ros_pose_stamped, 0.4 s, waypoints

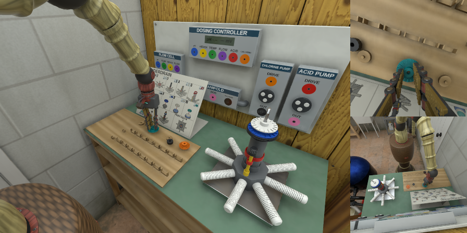R 679 93 45, 1 -1 -100, -14 99 -1, 22. Base. Camera 112 -348 571, 73 39 -56, 45 -89 -3
pose: {position: {x: 0.6792, y: 0.0934, z: 0.0451}, orientation: {x: -0.068, y: 0.998, z: -0.005, w: 0.004}}
gripper: {position: 0.0222}
base: {forward: 0.0000, left: 0.0000, turn_left: 0.000}

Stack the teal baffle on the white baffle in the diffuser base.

pose: {position: {x: 0.6792, y: 0.0927, z: 0.0531}, orientation: {x: -0.068, y: 0.998, z: -0.005, w: 0.005}}
gripper: {position: 0.0138}
